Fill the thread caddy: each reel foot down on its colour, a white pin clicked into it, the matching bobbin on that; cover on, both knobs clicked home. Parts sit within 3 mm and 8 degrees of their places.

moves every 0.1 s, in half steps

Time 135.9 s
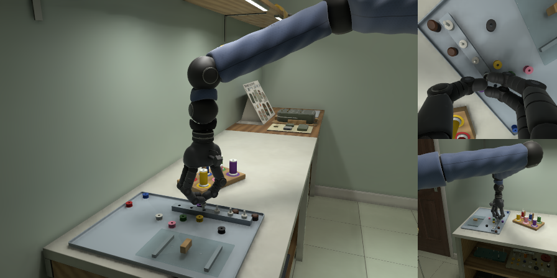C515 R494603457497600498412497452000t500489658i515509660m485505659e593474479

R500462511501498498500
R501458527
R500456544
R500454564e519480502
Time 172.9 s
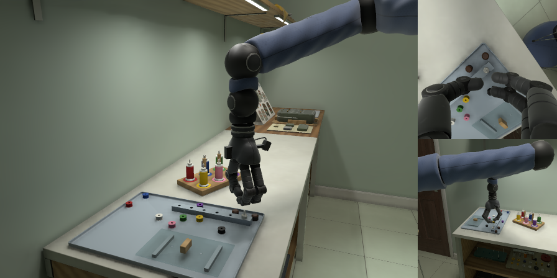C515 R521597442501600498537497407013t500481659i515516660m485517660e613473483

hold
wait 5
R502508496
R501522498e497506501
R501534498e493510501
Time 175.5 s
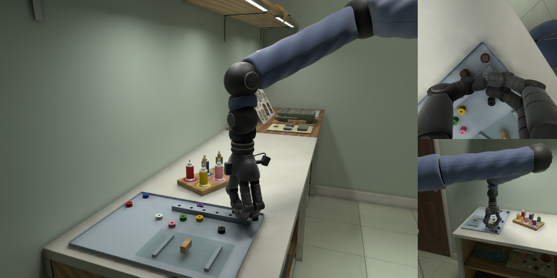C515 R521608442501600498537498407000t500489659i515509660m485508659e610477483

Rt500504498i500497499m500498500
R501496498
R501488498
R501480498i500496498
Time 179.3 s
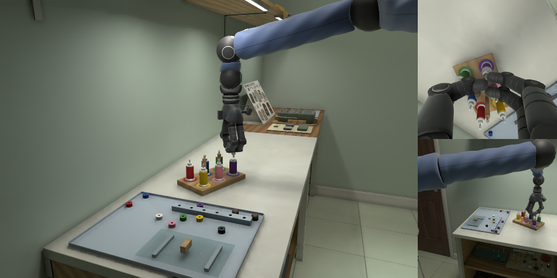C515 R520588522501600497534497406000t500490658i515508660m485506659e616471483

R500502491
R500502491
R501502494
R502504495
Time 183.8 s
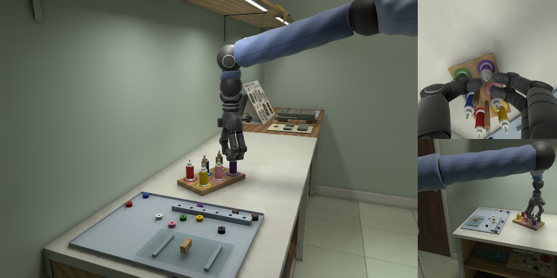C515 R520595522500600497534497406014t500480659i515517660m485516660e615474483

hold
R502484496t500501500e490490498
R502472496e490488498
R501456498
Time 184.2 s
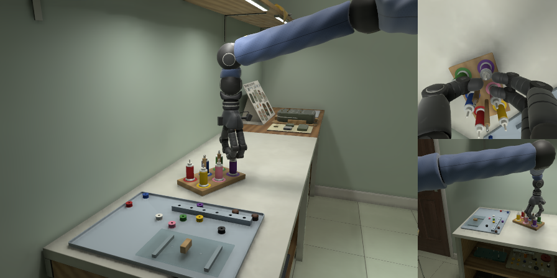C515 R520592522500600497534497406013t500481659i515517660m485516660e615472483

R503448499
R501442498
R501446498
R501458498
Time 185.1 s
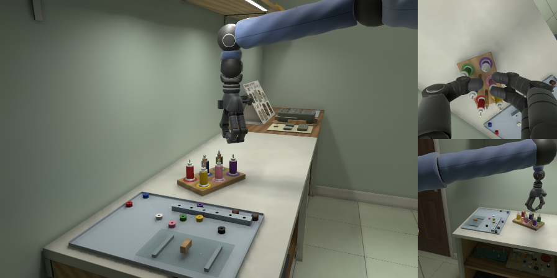C515 R520579522500600497534497406013t500481659i515517660m485516660e618468482

Ri500501500m500501500
Rt500492508i500509508m500509508
Rt500472518i500531519m500531519
Rt500444520i500550520m500550520
Rt500441511i500558511m500558511
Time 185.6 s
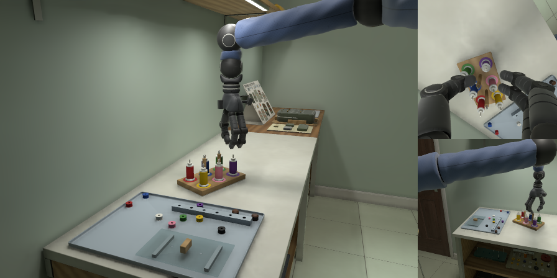C515 R520579522500600497534497406066t500455677i515544678m485544678e617468482

Rt500455500i500541501m500541501
Rt500477496
Rt500490497i500512497m500513497
Rm500508498
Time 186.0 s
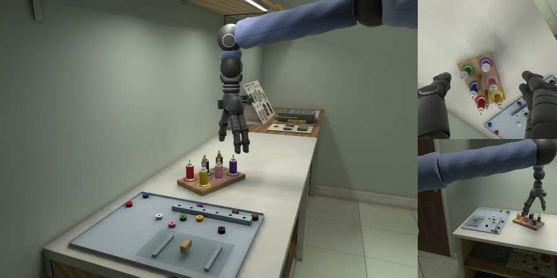C515 R520579522500600497534497406151t500411677i515584680m485584680e617468482

R500494496t500503500i500498499m500498499
R496490489500496500500t500511500i500489500m500489500
R490486478500490500500t500511500m500489500
R482486461502486501500t500510499i500490499m500490499
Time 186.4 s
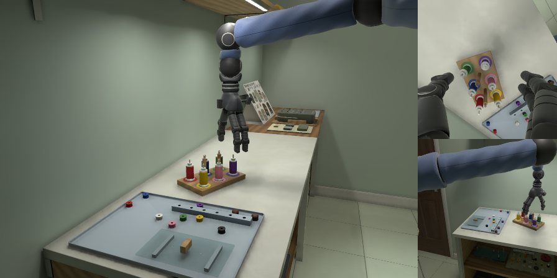C515 R519578521501600497536497407142t500416677i515581679m485581679e617468482

R471490446502484501500t500508499i500490499m500490499e477488497
R462496428502482501500t500507499i500490499m500489499
R456502417500482500500t500506500i500489500m500488500
R451506407500480500500t500506500i500488500m500487500
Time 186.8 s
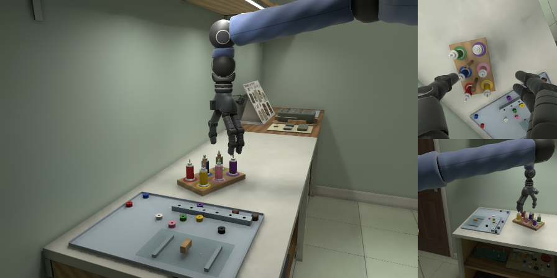C515 R513577510500600499547499412119t500427676i515569678m485568678e613466482

R450508406500480500500t500507500i500487500m500487500
R450510406500480500500t500508500i500488500m500487500e453496492
R449512403499482502500t500509500i500488500m500487500e449494491
R450514404499482502500t500509500i500488500m500488500e448498490
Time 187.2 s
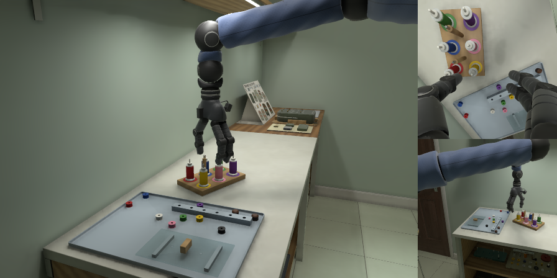C515 R500580488501600500560499420093t500436677i515553678m485551678e604464480

R450514406499482502500t500509500i500488500m500488500e446500489
R448516405499480502500t500510500i500488500m500488500e440500487
R448516405501480503500t500510500i500488500m500488500
R450520404501482503500t500511500i500488500m500488500
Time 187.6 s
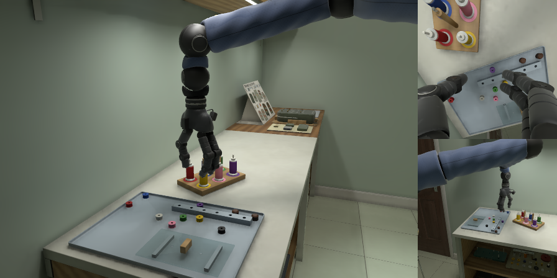C515 R491583471500600500569500428071t500446677i515540678m485539678e592463477

R450522404499482502500t500512500i500488500m500488500
R451522408499480502500t500512500i500488500m500489500e431506478
R455524415499480502500t500512500i500490500m500496500
R460522426499482502500t500512500i500495500m500495500
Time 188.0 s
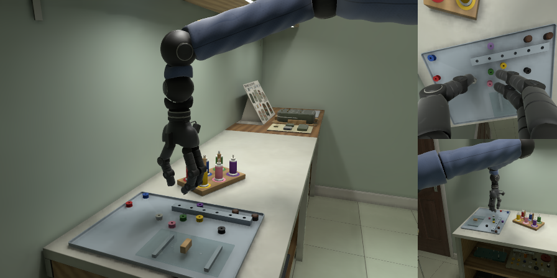C515 R480589452499600501579501438043t500460677i515526678m485525678e578464473

R469522441499484502500t500512500i500497500
R477520457501486503500t500512500
R487520470501488503500t500502499i500496499m500497499
R495518482t500503500i500499500m500499500
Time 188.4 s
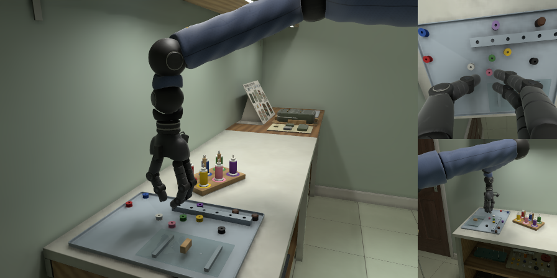C515 R473595441498600501585502448025t500475677i515522678m485522678e570466470

R501514494t500502500i500499500m500499500
R501508498t500506499i500498500m500498500
R501504498t500501500i500500501m500500501
Rt500501500i500501500m500501500
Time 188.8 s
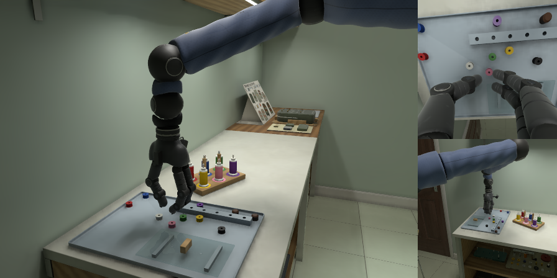C515 R473597440498600501586502449020t500477676i515520678m485520678e569468470

hold
hold
R502508496e491502496
R502520496e492512499
R502532496e486520496
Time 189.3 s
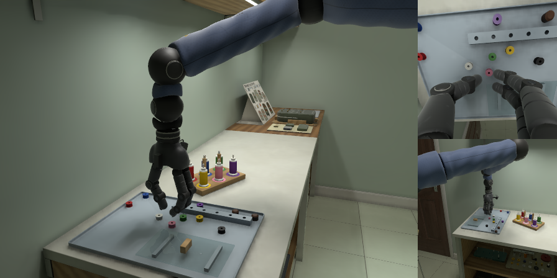C515 R473600440498600501586502449022t500477676i515521678m485522678e568468470

R502538496
R502534496
R502522496
R502512496
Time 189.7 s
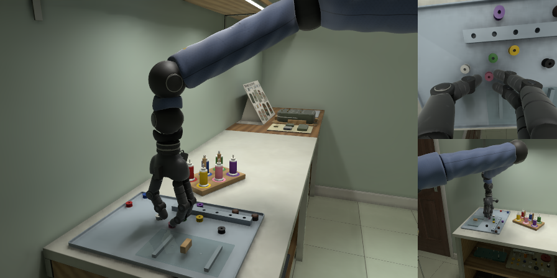C515 R473607440498600501586502449022t500477676i515521678m485522678e567472469

R502508496
R501502498
hold
hold
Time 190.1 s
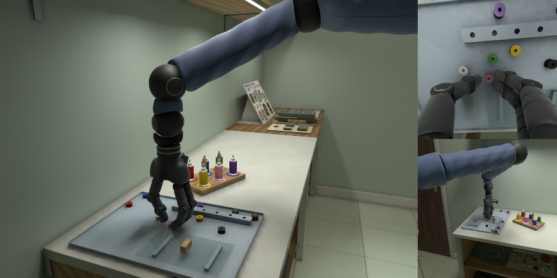C515 R473608440498600501586502449022t500477676i515521678m485522678e566473469

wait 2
R501500498
R501502498
R502504496
R502502496
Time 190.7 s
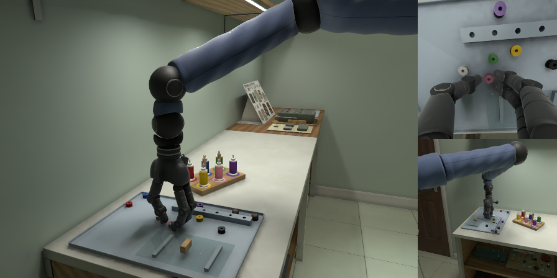C515 R473610440498600501586502449022t500477676i515521678m485522678e566473469

R502502496
R501502498
R501496498
Rm500500501
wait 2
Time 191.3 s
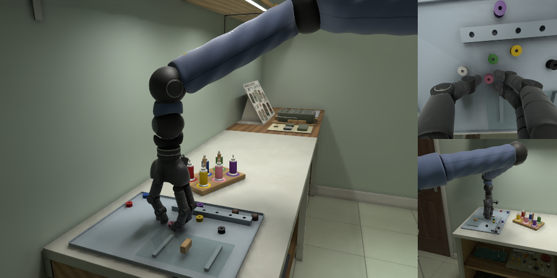C515 R473610440498600501586502449022t500477676i515521678m485522678e566474469

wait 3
R501500498t500504500i500497500m500495500
Ri500496500
Rt500504500i500496500m500495500
R501500498500500500500t500504500i500496500m500495500
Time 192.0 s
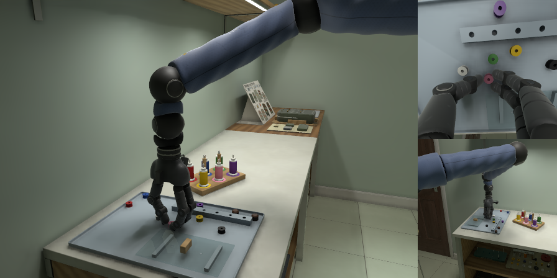C515 R473610440498600501586502449014t500481676i515518678m485517678e566474469

Rt500504500i500496500m500495500
Rt500504500i500496500m500495500
Rt500499500i500496500m500495500
Rt500502499i500499499m500499499
Rt500505498i500498499m500497499
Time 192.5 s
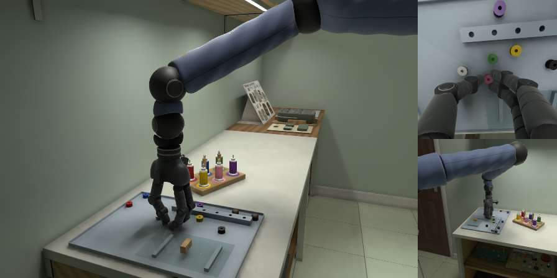C515 R473610440498600500586502449009t500482677i515515678m485513678e566474469

Rt500507498i500498499
Ri500497499m500497499
Rm500496499
Ri500496499
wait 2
R501488498
R501476498
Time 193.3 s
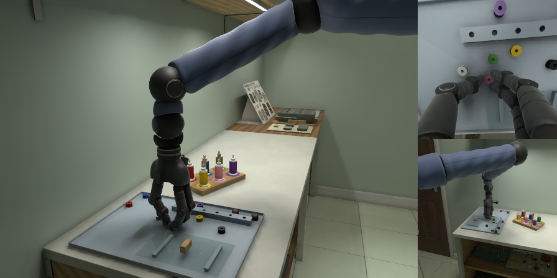C515 R473609440498600500586502449008t500484676i515515678m485514678e566474470

R502466501
R506464507
R515464522
R520464539
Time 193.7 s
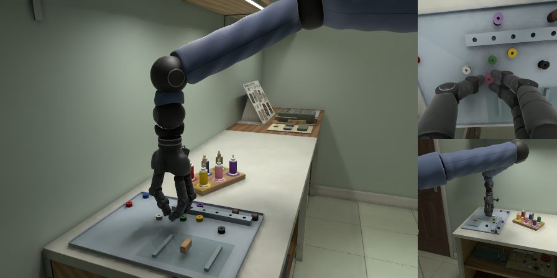C515 R474603442498600501586502449007t500484676i515515678m485514678e570471471

R529460559
R538458573e551484518
R544458585e557482519
R542458588
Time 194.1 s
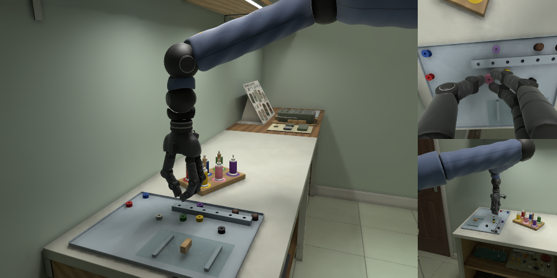C515 R481595457498600500586502449007t500484676i515515678m485514678e581467475

R546460590
R546462590
R545464592e550490511
R547466593
